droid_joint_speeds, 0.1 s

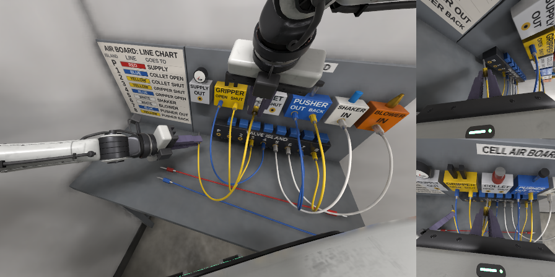R joints 132 42 -101 124 -81 97 -67, 411 -204 270, 40 -24 -89, -57 -82 -3, 14. L joints 91 36 -114 108 40 -8 116, 496 -58 96, 34 -81 -47, -14 -54 83, 13. Torso joints 336. Base. Head -13 47. Camera 147 -18 484, 66 -16 -73, -23 -97 0

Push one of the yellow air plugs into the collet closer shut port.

[0.07, 0.41, -0.06, 0.35, -0.21, 0.07, -0.20, 1.00, -0.13, -0.62, -0.28, -0.72, 0.10, 1.02, 0.01, 1.00, 0.002, 0.000, 0.000, 0.00, 0.00, 0.00]
